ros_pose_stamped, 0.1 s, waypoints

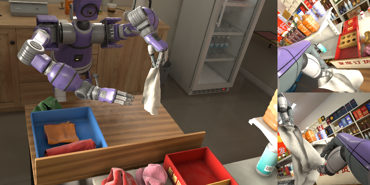R 639 95 217, 23 95 -23, 85 -8 52, 25, tips 15 28 125, 21 67 125, 4 68 125, -13 68 122. L 661 192 392, 10 16 -98, -83 -53 -17, 0, tips 13 -36 125, 18 -50 125, 4 -48 125, -12 -47 122. Base. Camera 1634 -404 927, -75 41 -52, 39 91 16
right_pose: {position: {x: 0.6393, y: 0.0948, z: 0.2170}, orientation: {x: -0.459, y: -0.635, z: -0.575, w: 0.235}}
right_gripper: {position: 0.0247}
right_thumb: {thumb_x: 0.0150, thumb_y: 0.0277, thumb_z: 0.1248}
right_index: {index_x: 0.0209, index_y: 0.0670, index_z: 0.1254}
right_middle: {middle_x: 0.0041, middle_y: 0.0679, middle_z: 0.1250}
right_ring: {ring_x: -0.0126, ring_y: 0.0676, ring_z: 0.1215}
left_pose: {position: {x: 0.6606, y: 0.1922, z: 0.3921}, orientation: {x: -0.875, y: 0.475, z: -0.005, w: 0.097}}
left_gripper: {position: 0.0000}
left_thumb: {thumb_x: 0.0134, thumb_y: -0.0364, thumb_z: 0.1251}
left_index: {index_x: 0.0184, index_y: -0.0498, index_z: 0.1253}
left_middle: {middle_x: 0.0038, middle_y: -0.0481, middle_z: 0.1255}
left_ring: {ring_x: -0.0124, ring_y: -0.0469, ring_z: 0.1217}
base: {forward: 0.0000, left: 0.0000, turn_left: 0.000}

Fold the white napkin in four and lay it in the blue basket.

right_pose: {position: {x: 0.6421, y: 0.1056, z: 0.2151}, orientation: {x: -0.459, y: -0.633, z: -0.578, w: 0.234}}
right_gripper: {position: 0.0187}
right_thumb: {thumb_x: 0.0159, thumb_y: 0.0343, thumb_z: 0.1228}
right_index: {index_x: 0.0209, index_y: 0.0645, index_z: 0.1244}
right_middle: {middle_x: 0.0041, middle_y: 0.0673, middle_z: 0.1250}
right_ring: {ring_x: -0.0126, ring_y: 0.0653, ring_z: 0.1215}
left_pose: {position: {x: 0.6608, y: 0.1926, z: 0.3920}, orientation: {x: -0.875, y: 0.475, z: -0.005, w: 0.096}}
left_thumb: {thumb_x: 0.0170, thumb_y: -0.0576, thumb_z: 0.1174}
left_index: {index_x: 0.0192, index_y: -0.0371, index_z: 0.1205}
left_middle: {middle_x: 0.0045, middle_y: -0.0425, middle_z: 0.1225}
base: {forward: 0.0002, left: -0.0006, turn_left: 0.000}
